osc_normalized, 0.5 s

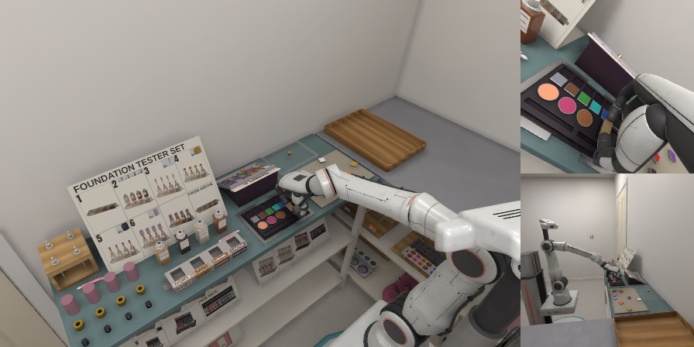R 567 -24 23, 10 -10 -99, 99 0 10, 14, tips 25 41 155, 25 90 157, 9 64 89, -15 61 79, -31 59 72. Base. Camera -45 585 930, 60 -46 -66, -61 -79 0

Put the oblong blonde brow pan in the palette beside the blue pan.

[-0.011, 0.012, -0.026, -0.014, 0.004, 0.000, 1.00, 0.000, 0.000, 0.000, 0.000, 0.000, 0.000, 0.000, 0.000, 0.000, 0.000, 0.000, 0.000, 0.000, 0.000, 0.000, 0.000, 0.000, 0.000]
